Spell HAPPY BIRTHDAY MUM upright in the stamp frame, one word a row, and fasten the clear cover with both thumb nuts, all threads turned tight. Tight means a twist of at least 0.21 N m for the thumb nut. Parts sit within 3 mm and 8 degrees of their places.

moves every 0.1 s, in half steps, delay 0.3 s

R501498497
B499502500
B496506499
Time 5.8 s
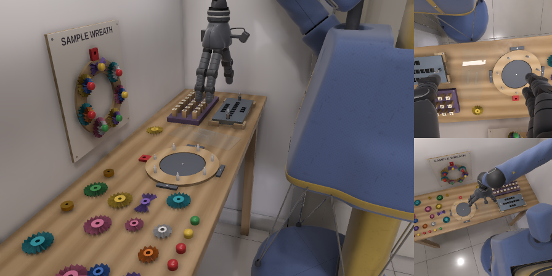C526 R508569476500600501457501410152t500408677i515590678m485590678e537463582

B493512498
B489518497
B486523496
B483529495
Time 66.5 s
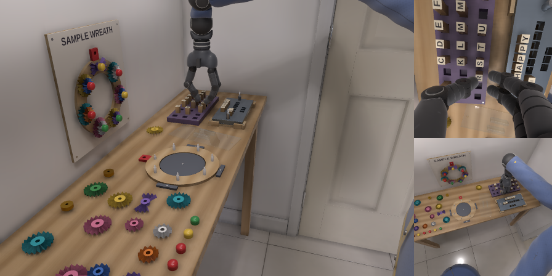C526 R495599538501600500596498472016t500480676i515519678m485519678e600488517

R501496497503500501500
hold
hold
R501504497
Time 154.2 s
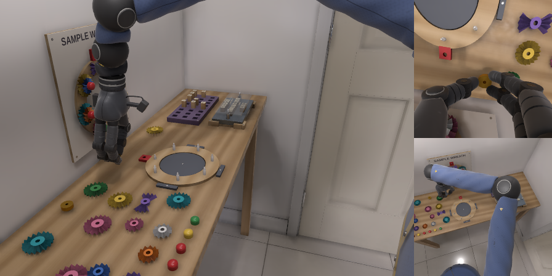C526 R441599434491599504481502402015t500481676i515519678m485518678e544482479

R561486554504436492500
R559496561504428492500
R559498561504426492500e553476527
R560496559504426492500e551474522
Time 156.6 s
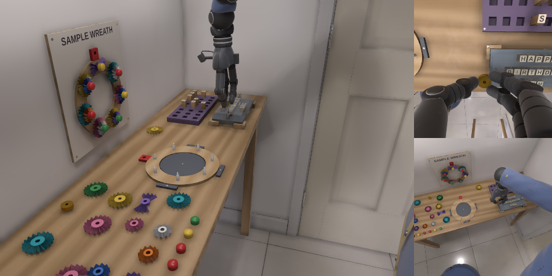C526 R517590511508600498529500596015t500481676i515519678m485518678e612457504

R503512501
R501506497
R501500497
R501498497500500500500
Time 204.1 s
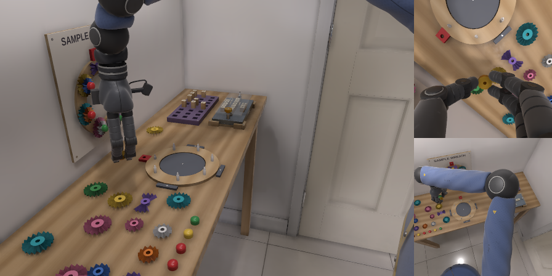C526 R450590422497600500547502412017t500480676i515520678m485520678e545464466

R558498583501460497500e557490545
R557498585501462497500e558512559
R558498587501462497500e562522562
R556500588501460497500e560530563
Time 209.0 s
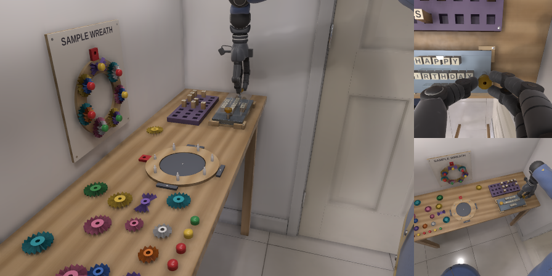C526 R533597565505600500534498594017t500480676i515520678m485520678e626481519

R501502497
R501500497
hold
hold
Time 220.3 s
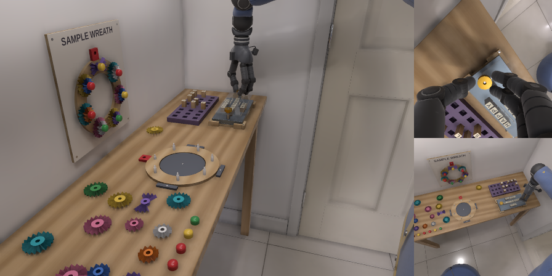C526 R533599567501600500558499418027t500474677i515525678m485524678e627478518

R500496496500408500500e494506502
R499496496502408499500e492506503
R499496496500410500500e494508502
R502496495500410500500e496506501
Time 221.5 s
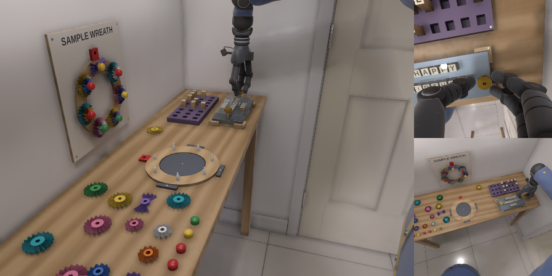C526 R533599566501600501545499589026t500475677i515524678m485524678e630482520

R501496497500528500500t500504499i500497499m500498499
R499496498500552500500t500508497i500496497m500495498
R499496498500574500500t500511496i500494497m500493497
R501496497500590500500m500491497
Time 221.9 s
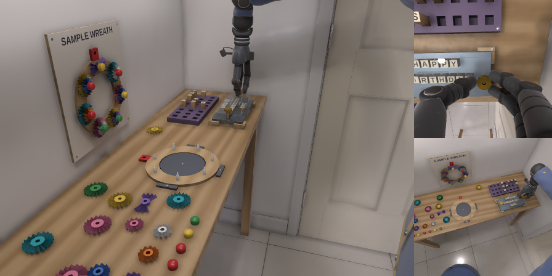C526 R533599566501600501540499592020t500477677i515519679m485521678e630482520

R500496500500596500500
R500496500500598500500m500493498
R500494500502598499500e496522508
R500496500502598499500
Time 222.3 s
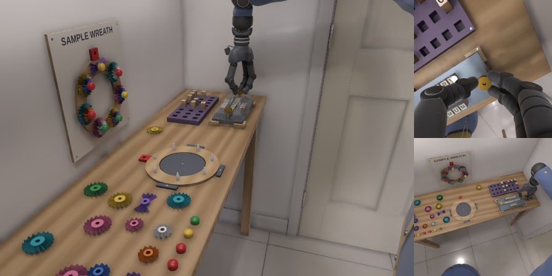C526 R533599566501600500585499553016t500480676i515517678m485519677e631486522

R502496499500598500500
R503496501500594500500e498520505
R502496499500594500500
R502494499502594499500
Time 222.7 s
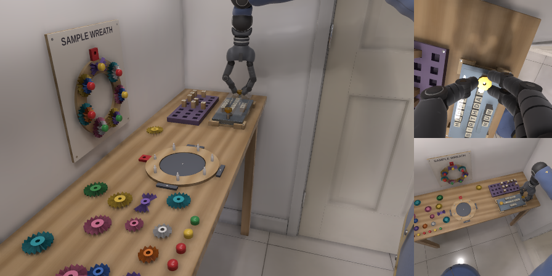C526 R533599566501600500598499481015t500480676i515517678m485519678e632491524

R502494499502592499500
R502496499500594500500e500518504
R502496499501594502500
R504494499500594500500
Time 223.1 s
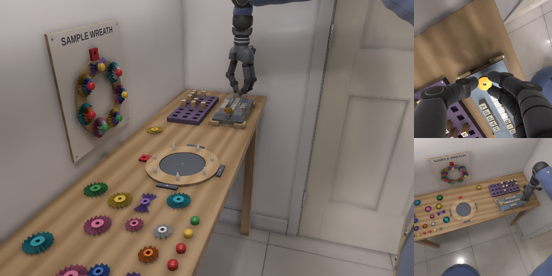C526 R533599567501600501560500420015t500481676i515517678m485520678e633495525

R504494499500594500500e495516504
R502496499502594499500
R502494499502594499500t500507498i500494498m500491497
R501496497500592500500e497512503
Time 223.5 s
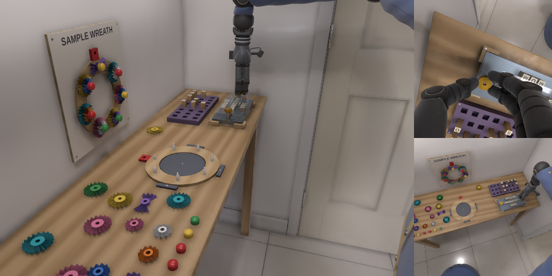C526 R534599567501600500493500400015t500481676i515518678m485520678e634499526

R501496497500594500500e498504501
R501494497502594499500e496500500
R501496497502594499500e496502500
R501496497501594502500e498502501
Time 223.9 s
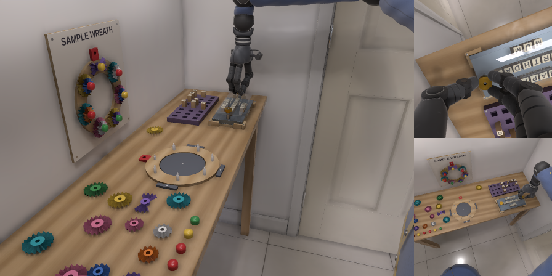C526 R534599566501600500429501430015t500481676i515518678m485520678e635501526

R502496499501594502500
R502496499500594500500e492502501
R501496497500594500500
R499496498502594499500e494502500
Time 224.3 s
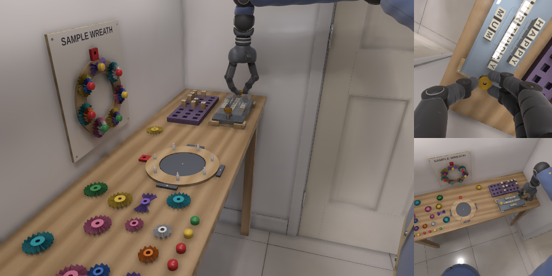C526 R534599566500600500400500495015t500481676i515518678m485519678e635501526

R502496499502592499500e494502500
R502496499500592500500e494502500
R499496498500590500500e492490496
R499496498502586499500e488470492
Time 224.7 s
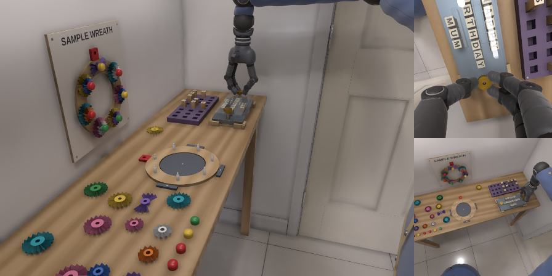C526 R534599565501600500422500562015t500480676i515517678m485518677e635501526

R501496497502570499500e491474493
R502496499500546500500
R502496499501526502500
hold
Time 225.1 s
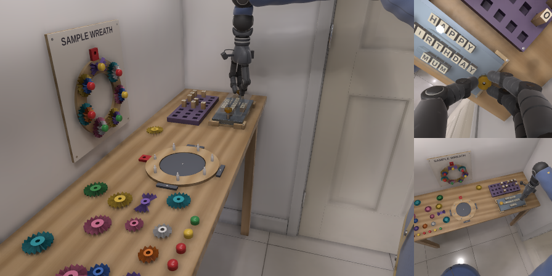C526 R533599565501600500477500597015t500480676i515517678m485518677e634497525

Rm500495498
hold
hold
hold
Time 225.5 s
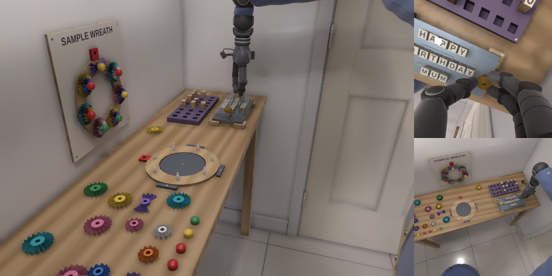C526 R533599565500600500494500600015t500480676i515517678m485518677e634497525

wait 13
R502496499499496498500i500496498
R504496499499490498500t500504498i500498499m500498499
R504496499502472499500t500499500i500501500m500501500e495492498
R504494499502452499500t500498500i500502500m500502500
R504494499500430500500t500497500i500503500m500503500e491478493
R504498499500412500500t500497500i500503500m500504500
R501496497500404500500t500497500i500502500e491480493
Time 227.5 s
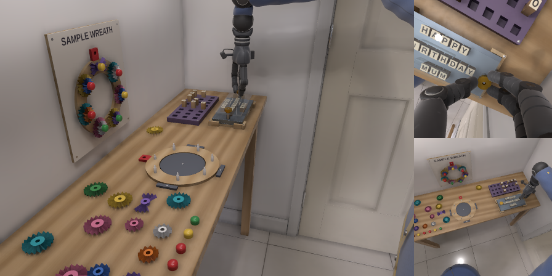C526 R533599565501600500484500599016t500479676i515517678m485518677e634496525

R501498497500404500500i500502500
R502494499500404500500t500499500
R504496499500404500500i500502500m500501500e487484494
R500496500500404500500
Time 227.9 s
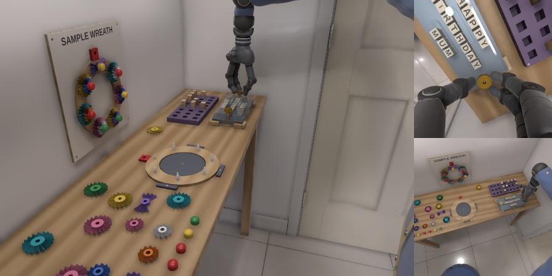C526 R534599566501600500429500571024t500475677i515522678m485522677e633491523

R500496500500406500500e483482494
R499498498500406500500m500501501
R499494498500404500500
R500496500500404500500e481482490
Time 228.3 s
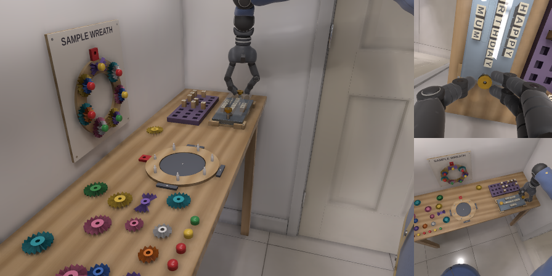C526 R534599566501600501400501504027t500474677i515524678m485523677e632486522

R500498500500408500500
R497494499500408500500
R499496498500410500500e487496499
R499496498502408499500e492502501
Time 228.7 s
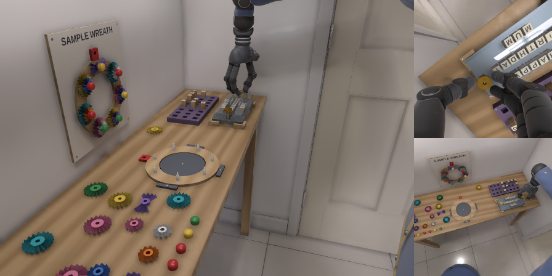C526 R534599567501600500423501436027t500474677i515524678m485524678e630481520

R499496498500408500500e492508503
R497496497500408500500
R497496497500408500500e492506501
R496496495500408500500
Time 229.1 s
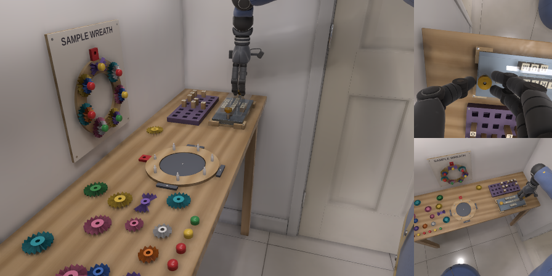C526 R534599567501600500484501401027t500474677i515524678m485524678e628478518

R499498496500410500500e492508503
R499494496501410502500e498510505
R500496496500408500500e499508503
R500496496500408500500e494508502
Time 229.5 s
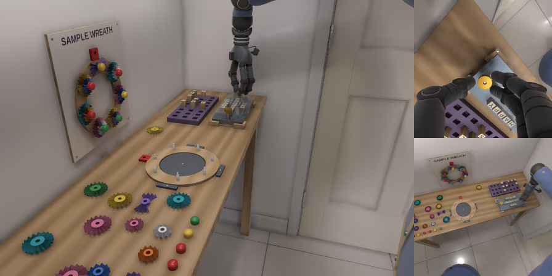C526 R533599567501600500552500415027t500474677i515524678m485524678e627478518

R499496496500410500500e494508502
R500496496500410500500e494506502
R500496494500408500500e494506502
R500496496500408500500e492506503
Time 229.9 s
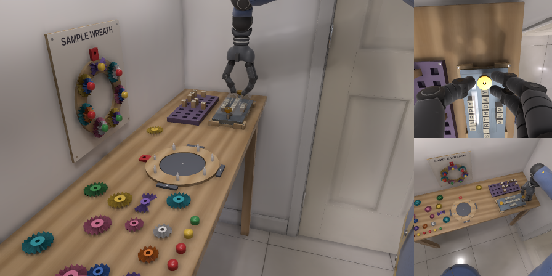C526 R533599567501600501595499469027t500474677i515524678m485524678e627478518

R502496495500410500500e497506503
R502496495500408500500e497506503
R502496495500412500500e503522509
R503496497500418500500t500501500i500499500m500498500e511546519
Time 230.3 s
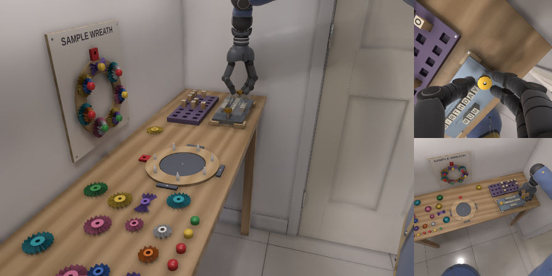C526 R533599566501600501592499538027t500474677i515524678m485524678e627478518

R504498499500438500500t500505500i500495500m500494500e509544518
R504498499500462500500
R500496496t500505500i500495500m500494500
R500494496500504500500t500500499i500495500m500494500
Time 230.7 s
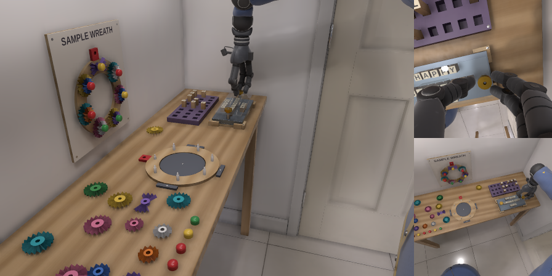C526 R533599566501600501548499588027t500474677i515524678m485524678e630482520

R501496497500526500500t500502499i500499499m500498499
R499496498500548500500t500505498i500497498m500495497
R499496498500570500500t500510497i500495498m500493497
R499496498500588500500t500511497i500493498m500492497
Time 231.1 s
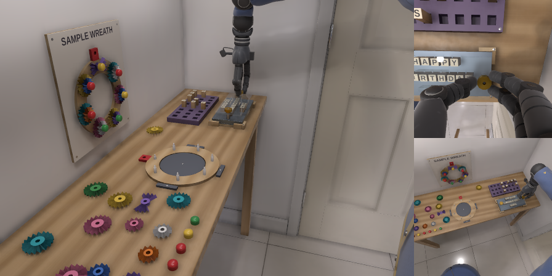C526 R533599566501600501535499594019t500478677i515520679m485520679e631484521

R500496500500596500500
R500496500500598500500t500509497e495524508
R500496500500598500500
R501496502502594499500
